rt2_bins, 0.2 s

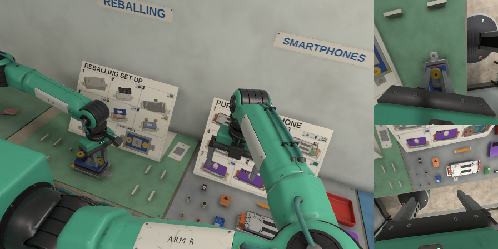R 417 -489 256, 0 0 -100, 0 -100 0, 110. L 450 -43 57, 0 1 -100, -93 36 0, 27. Base. Camera -125 -486 793, 76 19 -61, 32 -94 11

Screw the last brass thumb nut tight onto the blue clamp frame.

0 128 128 128 128 128 128 0 128 128 128 128 129 36 218 128 128 128
